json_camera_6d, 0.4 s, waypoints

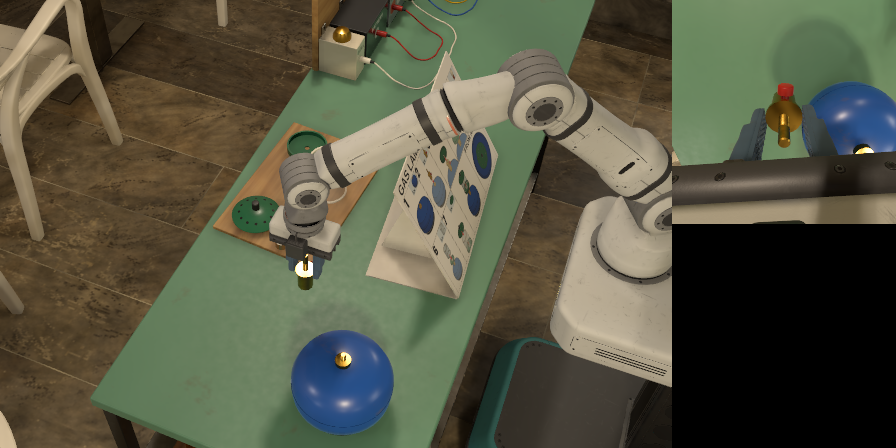R -54 75 1518, -2 63 77, 93 30 -22, 35. Base. Camera 1414, 1 -64 -76
{"arm": {"position": [-0.054, 0.075, 1.518], "rotation": [0.373, -0.713, 0.594, 0.927, 0.300, -0.223], "gripper": 0.035}, "base": [0.000, 0.000, 0.000]}

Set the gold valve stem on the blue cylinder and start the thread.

{"arm": {"position": [-0.024, 0.157, 1.425], "rotation": [0.387, -0.705, 0.594, 0.922, 0.308, -0.235], "gripper": 0.025}, "base": [0.000, 0.000, 0.000]}
